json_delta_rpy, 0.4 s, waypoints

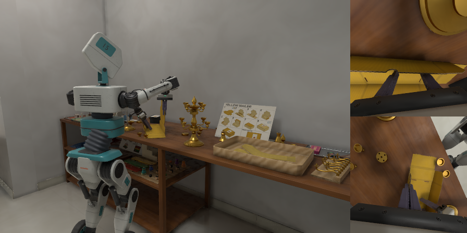R 523 -262 174, -2 3 -100, -50 86 3, 2. L 607 -71 19, 37 -35 -86, 69 73 0, 69. Base. Camera -1238 -996 483, 93 33 -17, 34 -94 0

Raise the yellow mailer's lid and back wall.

{"right": {"position": {"x": 38.1, "y": -27.3, "z": -5.1}, "rotation": {"roll": 5.2, "pitch": 3.1, "yaw": 3.5}, "grip": 0.00}, "left": {"position": {"x": 7.0, "y": 2.6, "z": 15.3}, "rotation": {"roll": 0.5, "pitch": 0.6, "yaw": 3.2}}, "base": {"forward": 0.4, "left": 0.1, "turn_left": 0.1}}
